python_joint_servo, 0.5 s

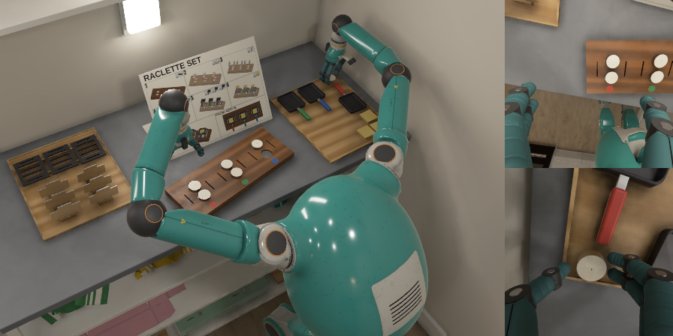R joints 116 85 -87 55 104 -91 -103, 584 -535 30, 1 0 -100, -15 99 0, 47, tips 0 -32 145, 12 31 147, -12 32 147. L joints 156 86 -93 104 -57 105 -37, 438 256 215, 0 0 -100, 0 -100 0, 126, tips 0 75 145, 12 -74 147, -12 -74 147. Torso joints 348. Base. Camera -459 797 1431, 48 -44 -76, -64 -77 4
right.servo_j([2.030, 1.475, -1.522, 0.959, 1.816, -1.581, -1.790])
right.gripper.move(0.047)
right.move_thumb(0.000, -0.032, 0.145)
right.move_index(0.012, 0.031, 0.147)
right.move_middle(-0.012, 0.032, 0.147)
left.servo_j([2.729, 1.494, -1.625, 1.820, -0.992, 1.837, -0.641])
left.gripper.move(0.126)
left.move_thumb(0.000, 0.075, 0.145)
left.move_index(0.012, -0.074, 0.147)
left.move_middle(-0.012, -0.074, 0.147)
torso.move(0.348)
base.move(0.000, 0.000, 0.000)

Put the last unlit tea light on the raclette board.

right.servo_j([2.029, 1.474, -1.522, 0.957, 1.816, -1.581, -1.791])
right.gripper.move(0.017)
right.move_thumb(0.000, -0.020, 0.144)
right.move_index(0.012, 0.021, 0.145)
right.move_middle(-0.012, 0.020, 0.145)
left.servo_j([2.729, 1.493, -1.625, 1.820, -0.992, 1.837, -0.641])
